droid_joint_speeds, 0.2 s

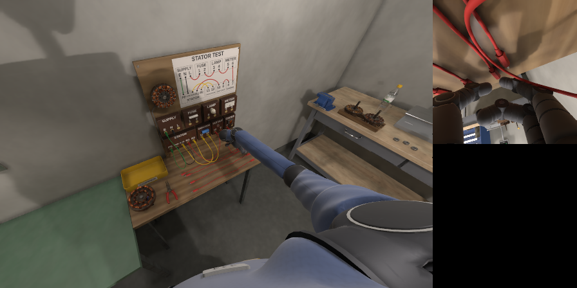R joints 33 30 -35 70 -36 -96 70, 864 -529 39, 8 -71 -70, 94 -17 29, 1, tips 0 -36 170, 15 -2 169, -15 -25 120. Torso joints 933. Base. Head -20 45. Camera 134 -35 930, 66 -23 -72, -34 -94 0

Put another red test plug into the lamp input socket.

[0.01, -0.04, -0.06, -0.07, 0.05, 0.04, 0.03, 0.99, 0.000, 0.000, 0.000, 0.000, 0.000, 0.000, 0.000, 0.000, 0.000, 0.000, 0.000, 0.000, 0.00, 0.00, 0.00]
